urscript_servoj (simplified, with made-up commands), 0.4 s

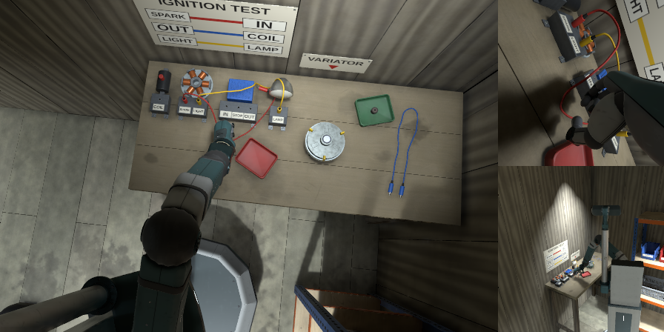R joints -62 50 105 -15 -29, 345 519 29, 31 -4 -95, 10 99 0, 12, tips 17 28 107, 17 66 108, 6 44 74. Torso joints 684. Base. Camera 330 216 1222, 4 17 -98, 97 -25 -1
servoj([-1.0734, 0.8714, 1.8295, -0.2652, -0.5012])
rq_move(223)
set_thumb([0.017, 0.028, 0.107])
set_index([0.017, 0.066, 0.108])
set_middle([0.006, 0.044, 0.074])
set_torso([0.684])
set_base([0.000, 0.000, 0.0000])

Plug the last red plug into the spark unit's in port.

servoj([-1.0714, 0.9449, 1.7945, -0.2940, -0.4526])
rq_move(228)
set_thumb([0.017, 0.030, 0.107])
set_index([0.017, 0.064, 0.108])
set_middle([0.006, 0.043, 0.074])
